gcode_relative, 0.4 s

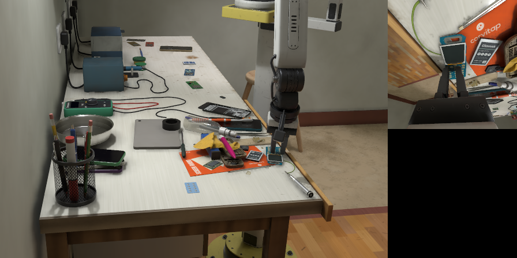R 425 253 16, -13 -12 -98, 48 -87 4, 13. Camera 1462 713 520, -76 -52 -38, -58 82 3

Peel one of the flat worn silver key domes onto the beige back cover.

G91 G1 X0.1 Y0.0 Z-0.3 A0.0 B0.4 C-0.1 S10.0
